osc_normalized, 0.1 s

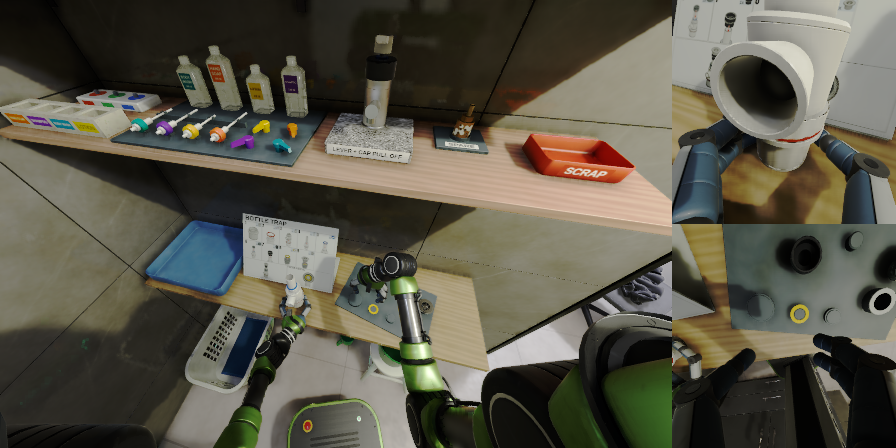R 466 -162 162, 0 0 -100, -40 -92 1, 63, tips 0 -41 146, 12 40 146, -12 40 146. L 539 116 27, 98 -4 -22, -4 -100 0, 50, tips 0 34 145, 12 -32 146, -12 -34 146. Base. Camera 110 -9 934, 68 -7 -73, -11 -99 0

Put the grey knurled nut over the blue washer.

[-0.039, -0.136, -0.042, 0.003, 0.000, -0.037, -0.01, 0.000, 0.000, 0.000, 0.000, 0.000, 0.000, 0.000, 0.000, 0.000, 0.000, 0.000, 0.000, 0.000, 0.000, 0.000, 0.44, 0.000, 0.000, 0.000, 0.000, 0.000, 0.000, 0.000, 0.000, 0.000, 0.000, 0.000, 0.000]
